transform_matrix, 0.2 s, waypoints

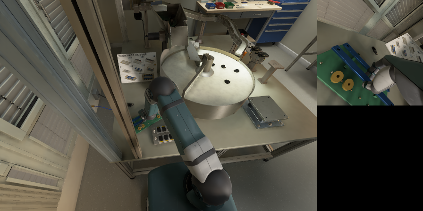R 573 236 46, 5 -8 -100, 86 51 0, 12, tips 16 33 124, 24 61 125, 6 60 124. Base. Camera 15 167 919, 62 -5 -79, -8 -100 0
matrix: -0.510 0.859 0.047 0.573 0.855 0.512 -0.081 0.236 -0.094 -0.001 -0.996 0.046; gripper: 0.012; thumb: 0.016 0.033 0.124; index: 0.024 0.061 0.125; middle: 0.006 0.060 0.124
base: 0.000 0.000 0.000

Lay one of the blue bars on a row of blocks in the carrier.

matrix: -0.511 0.858 0.046 0.573 0.855 0.513 -0.079 0.236 -0.091 -0.001 -0.996 0.059; gripper: 0.000; thumb: 0.019 0.057 0.115; index: 0.022 0.048 0.120; middle: 0.005 0.049 0.120
base: 0.000 0.000 0.001
